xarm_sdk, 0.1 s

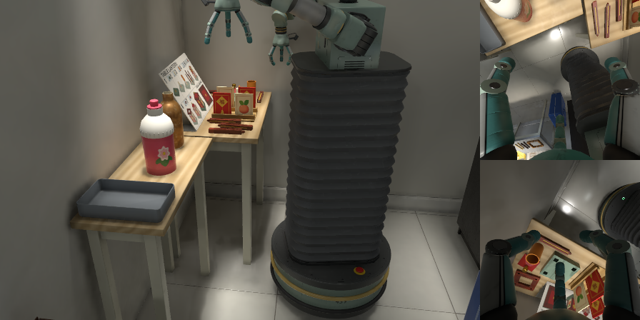R 175 -666 941, -4 -5 -100, 16 99 -5, 70, tips 0 -43 147, 37 22 147, -37 21 146. L 448 68 1202, 0 0 -100, 0 -100 0, 142, tips 0 82 147, 71 -41 147, -71 -41 147. Base. Camera 435 1537 1465, -1 -89 -45, -100 2 -2
right.set_servo_cartesian([175.4, -665.8, 941.0, -177.0, -1.6, 170.7])
right.set_gripper_position(418)
right.move_thumb(0.0, -43.3, 146.6)
right.move_index(36.9, 21.7, 146.6)
right.move_middle(-37.0, 21.4, 146.4)
left.set_servo_cartesian([447.6, 68.2, 1202.4, -179.9, 0.1, 0.1])
left.set_gripper_position(850)
left.move_thumb(0.0, 82.0, 146.6)
left.move_index(71.1, -41.0, 146.5)
left.move_middle(-71.1, -41.0, 146.5)
base.move(0.0, 0.0, 0.0)

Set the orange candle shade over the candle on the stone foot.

right.set_servo_cartesian([244.7, -689.5, 913.4, -178.2, -0.9, 173.7])
right.set_gripper_position(427)
right.move_thumb(0.0, -44.1, 146.6)
right.move_index(37.6, 22.2, 146.6)
right.move_middle(-37.7, 21.9, 146.4)
left.set_servo_cartesian([448.1, 67.9, 1202.3, -179.9, 0.1, 0.1])
base.move(0.0, -0.2, 0.0)
